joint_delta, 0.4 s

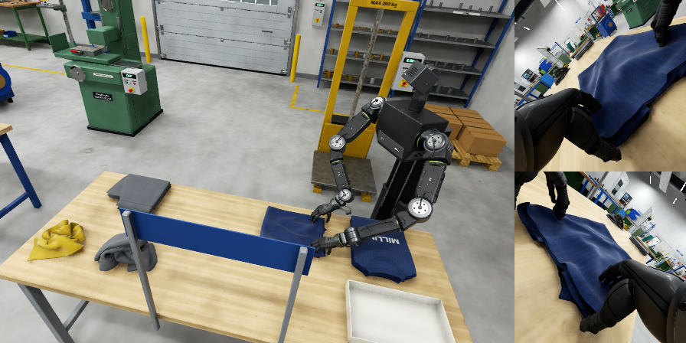R joints 54 -2 -116 67 13 -70 116, 472 63 27, 12 -2 -99, 98 -14 12, 69, tips 12 -1 104, 18 80 105, 3 80 105, -11 80 103, -23 82 89. L joints 38 38 -67 59 91 -19 -39, 568 241 28, 10 -7 -99, -82 56 -12, 70, tips 12 2 105, 18 -80 105, 3 -80 105, -11 -81 102, -23 -78 90. Torso joints 907. Base. Camera 1229 1004 1155, -29 -76 -58, -95 31 7

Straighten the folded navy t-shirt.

R490492499476495514500501i500500500m500500500r500500500l500500501 L493485513476519498464500t500500500i500500500m500500500r500500500l500498499 B500500500
